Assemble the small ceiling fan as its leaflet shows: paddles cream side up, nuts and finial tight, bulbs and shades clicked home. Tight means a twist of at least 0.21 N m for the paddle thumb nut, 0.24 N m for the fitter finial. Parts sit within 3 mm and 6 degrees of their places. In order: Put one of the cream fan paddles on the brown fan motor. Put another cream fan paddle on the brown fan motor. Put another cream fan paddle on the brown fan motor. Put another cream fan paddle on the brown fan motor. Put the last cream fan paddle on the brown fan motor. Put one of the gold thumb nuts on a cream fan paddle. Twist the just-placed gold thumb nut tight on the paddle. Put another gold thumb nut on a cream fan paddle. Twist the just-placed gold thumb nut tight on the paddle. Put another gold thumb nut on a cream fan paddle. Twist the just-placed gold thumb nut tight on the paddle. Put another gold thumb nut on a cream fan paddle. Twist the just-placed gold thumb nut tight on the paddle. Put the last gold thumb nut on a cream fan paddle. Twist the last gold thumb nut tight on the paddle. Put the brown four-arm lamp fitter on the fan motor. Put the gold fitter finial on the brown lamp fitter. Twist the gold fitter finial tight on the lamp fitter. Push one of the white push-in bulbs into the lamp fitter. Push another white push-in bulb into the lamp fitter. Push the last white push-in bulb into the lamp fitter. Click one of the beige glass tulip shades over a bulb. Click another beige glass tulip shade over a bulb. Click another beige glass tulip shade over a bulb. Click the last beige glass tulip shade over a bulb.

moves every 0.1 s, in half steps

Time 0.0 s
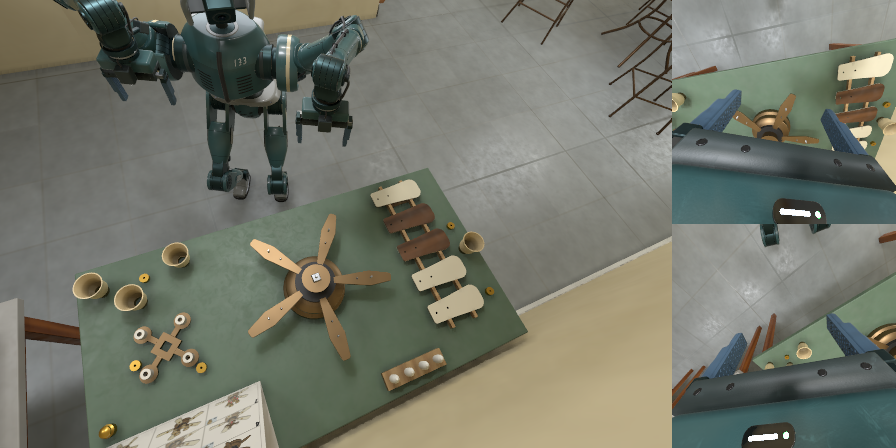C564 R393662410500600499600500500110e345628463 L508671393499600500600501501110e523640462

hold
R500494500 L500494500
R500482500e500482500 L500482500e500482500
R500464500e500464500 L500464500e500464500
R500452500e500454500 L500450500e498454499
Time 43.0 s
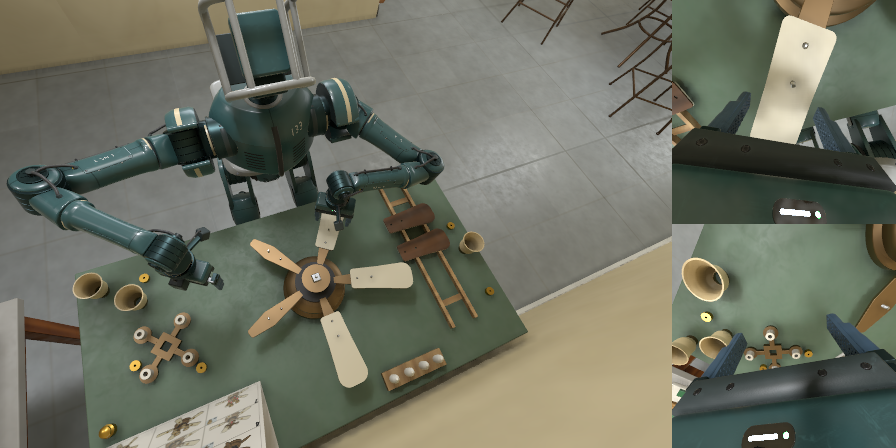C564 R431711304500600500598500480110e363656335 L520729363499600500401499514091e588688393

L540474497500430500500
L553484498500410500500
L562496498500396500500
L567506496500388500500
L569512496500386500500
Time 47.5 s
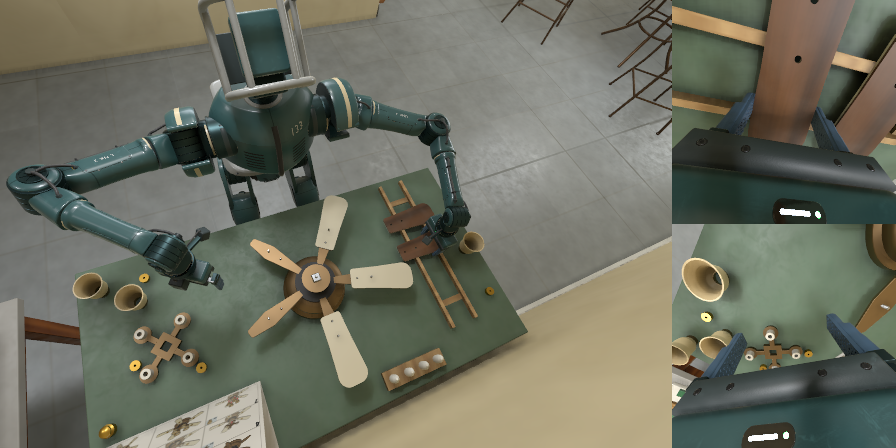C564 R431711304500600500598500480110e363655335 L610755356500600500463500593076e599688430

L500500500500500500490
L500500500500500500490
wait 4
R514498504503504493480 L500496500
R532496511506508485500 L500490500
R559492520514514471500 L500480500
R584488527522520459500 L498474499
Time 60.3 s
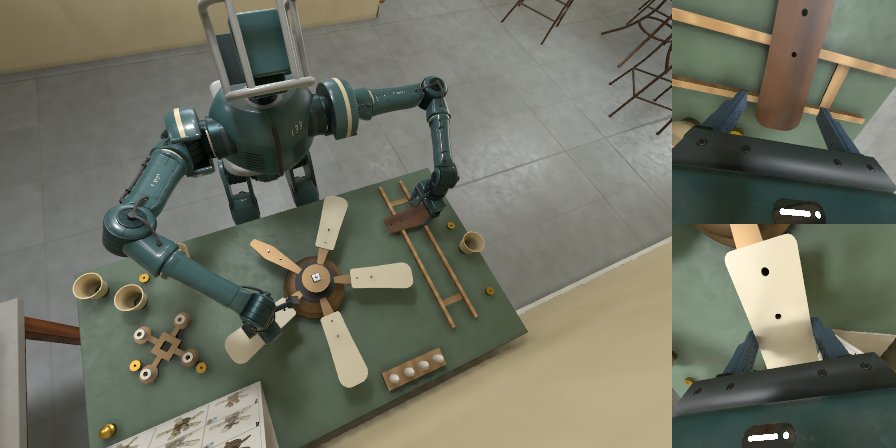C564 R473728278495600495567499426070e413653314 L599743382499600499462500593096e595677457

R478514517
R493518506
R499520502500500500500
R500522500
R500522500
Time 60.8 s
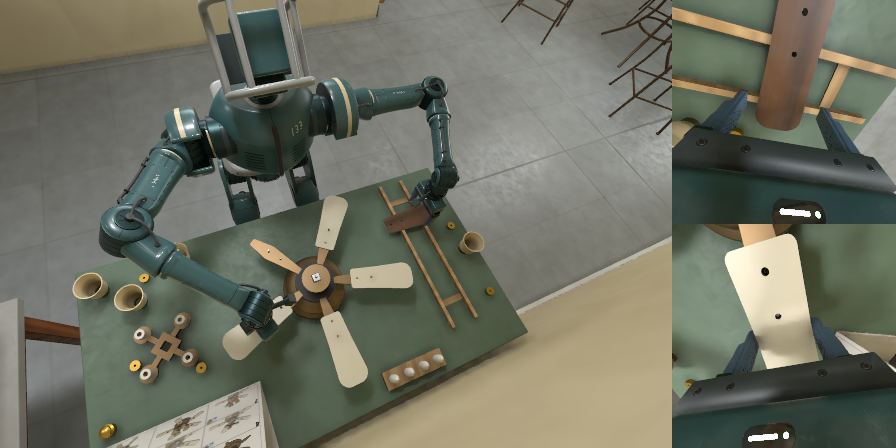C564 R471733280494600495567500426070e411653314 L599743382499600499462500593096e595677457

R500522500
R500518500
R501512498
hold
R500502500
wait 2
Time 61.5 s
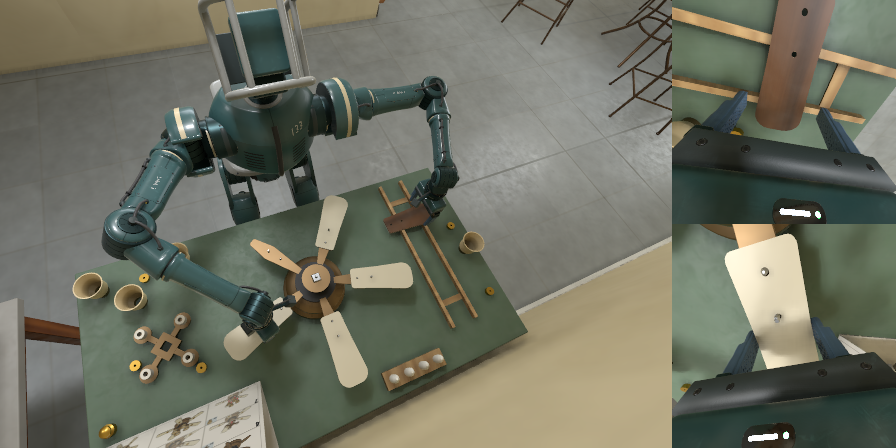C564 R471736279494600495567500426070e412655313 L599743382499600499462500593096e595677457

R500500500500500500515
hold
hold
hold
hold
hold
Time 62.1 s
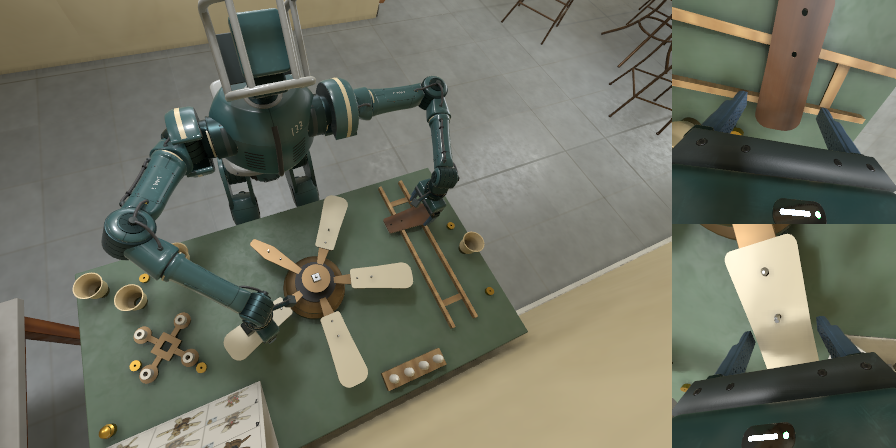C564 R471736279494600495567500426085e412655313 L599743382499600499462500593096e595677457

R500496500 L500512500
R500492500 L500524500
R500482500 L500542500
R502474501501500498500 L500552500
R508466508503502493500 L500548500
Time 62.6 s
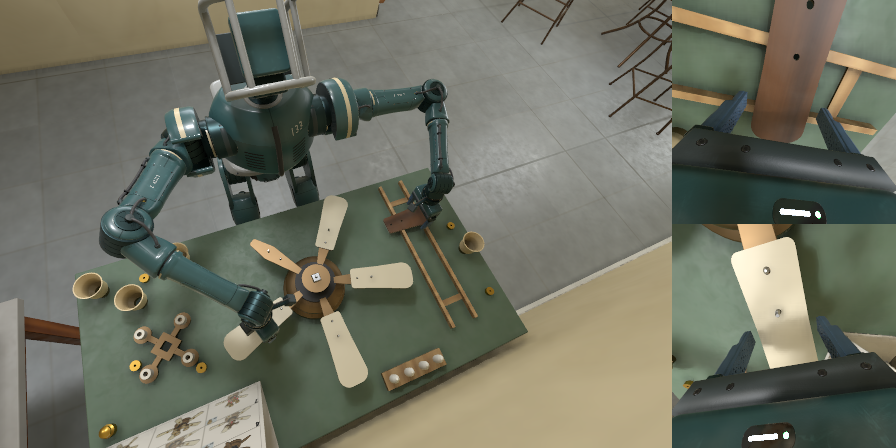C564 R472732280495600495567500426085e411654314 L599752382499600499462500593096e595679456

R515462517506506485505 L500532500500500500460
R529460534512512472500 L500516500501500498460
R543458548520516458500 L500504500500500500460
R556454563530520445500e439514507 L498500499500500500460
R565452573537524438500 L500500500500500500460
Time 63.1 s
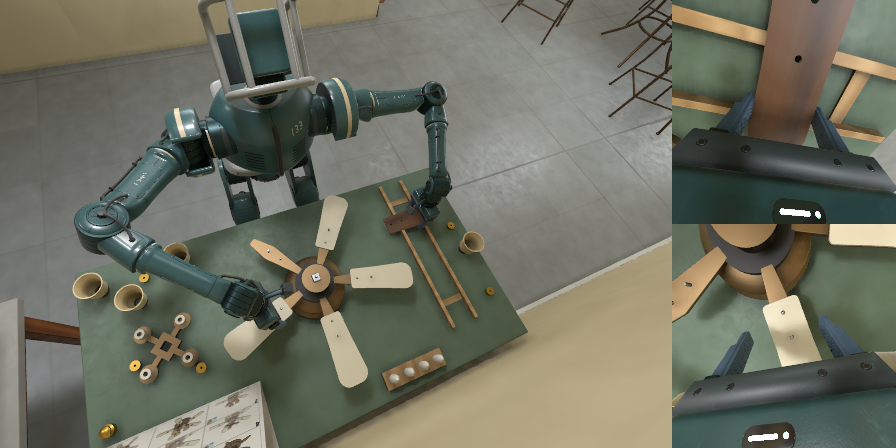C564 R482721291530595510555492417090e400654315 L599755382499600499462500592076e596680456

R569450579542524435500 L498500499500500500490
R568448581545524434500 L500500500500500500490
R567446578549522436500 L500500500500500500490
R565444577551518435500
R563442577554514438500e473580502
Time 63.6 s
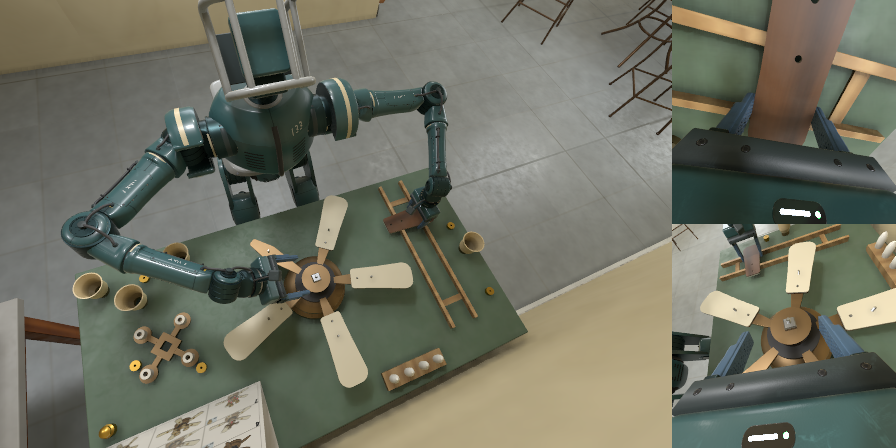C564 R500707312579553532536503407090e386669317 L599755383499600499462500593076e596680456

R558442572553510440500e491588501
R551446565551508446500 L500500500
R542456555544506453500
R529466538532502466500
R518480525520500478500
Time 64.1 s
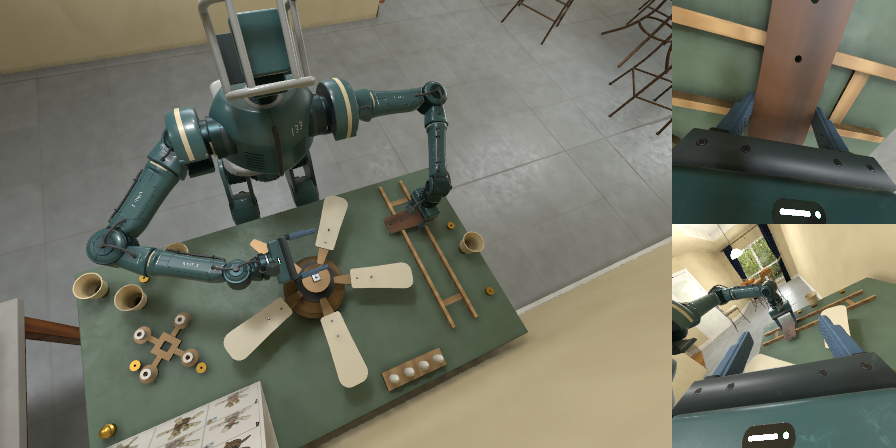C564 R511695326592504539537523410090e386690317 L599755383499600499462500592076e596680456

R508490512511500489500
R505498504504500495500
R502500501
hold
hold
L500496500
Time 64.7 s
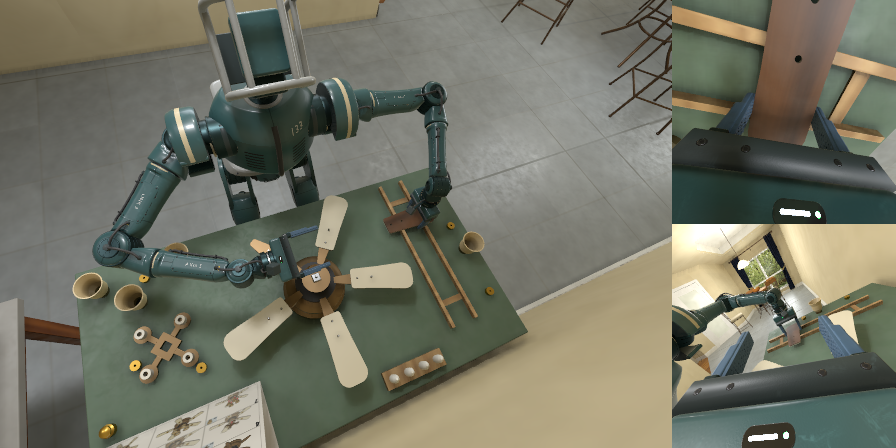C564 R512694327592500539538524411090e387694318 L599755383499600499462500592076e596680456

L500490500
L500482500
L498474499
L490466493498500506500
L478460486497498512500
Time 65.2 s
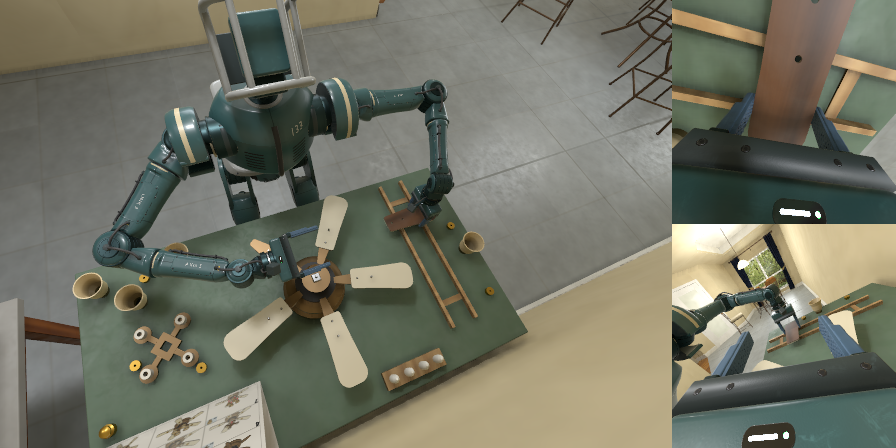C564 R512694327592500539538524411090e387694318 L598750382497600499462500592076e595679456

L453456473496496524500
L428452459495494537500
L406450445492492549500
L391448434489490558500
L384446429487490562500
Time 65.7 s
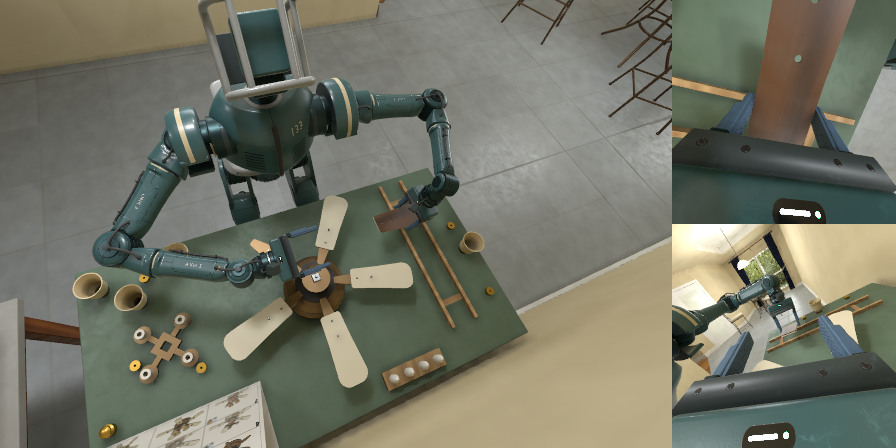C564 R512694327592500539538524411090e387694318 L578737371463593492458491590076e597684450

L383440427485490561500e506528461
L385440428483490560500
L383438427483488562500
L385438428482488564500
L387436428481490561500
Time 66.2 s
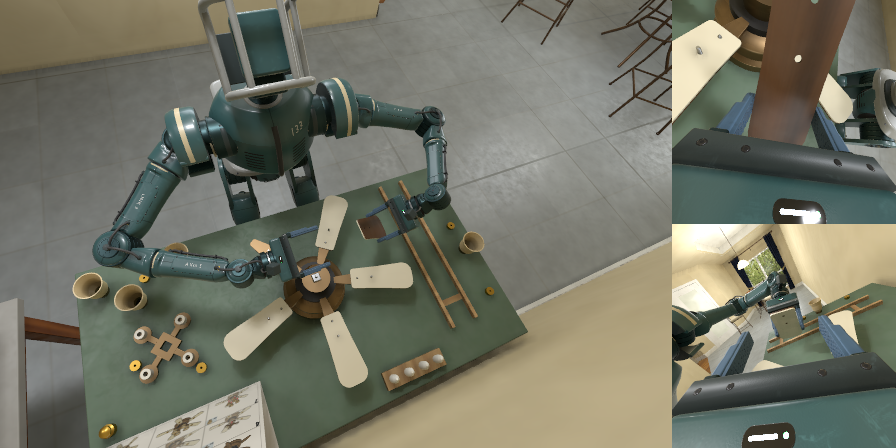C564 R512694327592500539538524411090e387694318 L548721352422558477458479588076e597693440

L390436427479490561500
L391438428477488560500
L405444436480488552500
L422452448481490544500
L445464461486494533500
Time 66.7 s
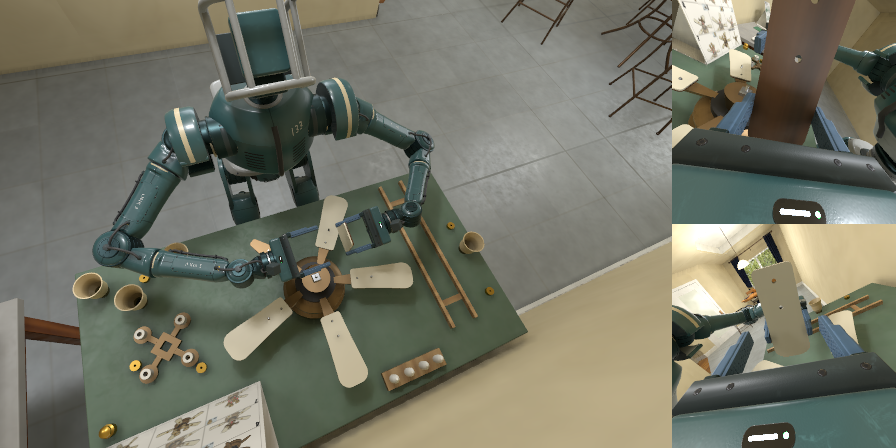C564 R512694327592500539538524411090e387694318 L522705336407509463462474589076e592710428

L464480476491496520500
L483490489496496509500
hold
hold
hold
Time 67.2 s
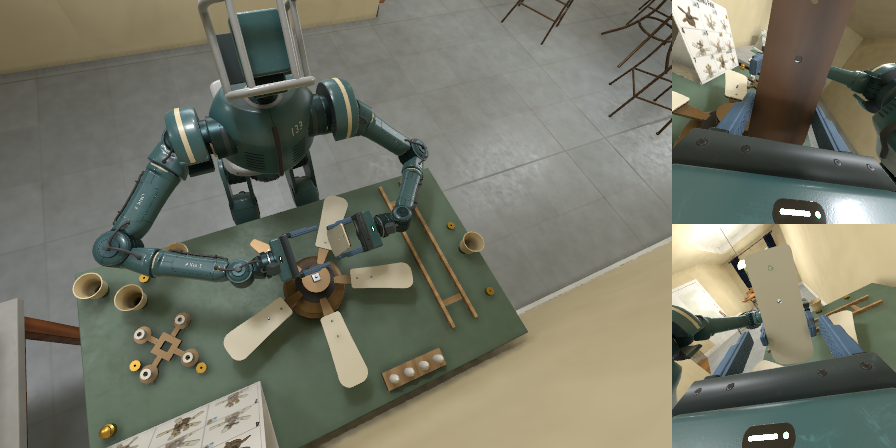C564 R512694327592500539538524411090e387694318 L517702333408499461462474589076e590714425

R506500502
R515500506
R527500514
R536500517
R542500520500498500500
